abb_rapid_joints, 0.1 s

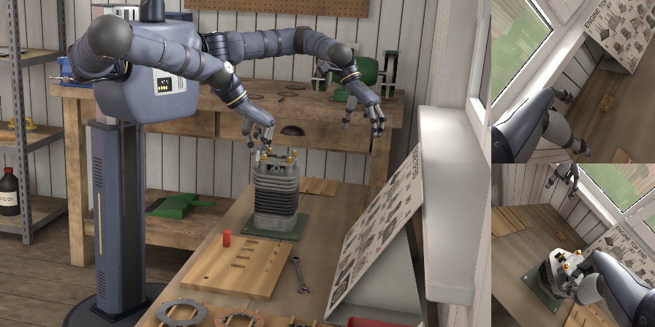R joints 110 31 -112 122 64 -49 64, 456 -5 187, 0 0 -100, 76 65 0, 0, tips 15 36 123, 16 56 126, 7 45 63, -10 43 56, -22 42 51. L joints 104 70 -104 109 70 -59 44, 556 331 207, -1 0 -100, -100 4 1, 94, tips 15 8 124, 24 -101 125, 6 -101 125, -10 -41 66, -21 -39 60. Torso joints 639. Base. Camera 1395 -1183 608, -61 74 -29, 76 65 4
T_ROB_R: MoveAbsJ [109.8,30.9,-112.1,121.9,64.2,-48.9,63.5], vmax, fine, tool0;
T_ROB_R: g_MoveTo 0.0;
T_ROB_R: Set_thumb [15.1,36.2,123.1];
T_ROB_R: Set_index [16.0,55.9,125.7];
T_ROB_R: Set_middle [6.6,45.2,62.6];
T_ROB_R: Set_ring [-10.4,42.5,55.7];
T_ROB_R: Set_little [-22.0,41.8,51.0];
T_ROB_L: MoveAbsJ [104.5,70.1,-104.2,109.4,70.3,-59.2,43.5], vmax, fine, tool0;
T_ROB_L: g_MoveTo 93.9;
T_ROB_L: Set_thumb [15.2,7.6,124.4];
T_ROB_L: Set_index [24.2,-101.1,125.2];
T_ROB_L: Set_middle [6.4,-101.5,125.3];
T_ROB_L: Set_ring [-10.2,-40.6,66.4];
T_ROB_L: Set_little [-21.3,-39.4,59.6];
Set_torso [639.5];
Set_base [0.0,0.0,0.0];

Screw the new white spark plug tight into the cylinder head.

T_ROB_R: MoveAbsJ [108.7,25.2,-109.5,123.5,59.2,-67.5,91.0], vmax, fine, tool0;
T_ROB_R: g_MoveTo 0.5;
T_ROB_R: Set_thumb [16.4,47.6,119.6];
T_ROB_R: Set_index [18.4,40.8,119.9];
T_ROB_R: Set_middle [6.6,44.9,63.1];
T_ROB_R: Set_ring [-10.6,42.8,55.3];
T_ROB_R: Set_little [-21.3,41.0,51.4];
T_ROB_L: MoveAbsJ [104.5,70.0,-104.2,109.5,70.2,-59.3,43.7], vmax, fine, tool0;
T_ROB_L: Set_thumb [15.3,7.1,124.4];
T_ROB_L: Set_index [24.1,-100.8,125.2];
T_ROB_L: Set_middle [6.4,-100.8,125.3];
T_ROB_L: Set_little [-20.8,-39.1,59.3];
Set_base [-0.1,0.0,0.0];
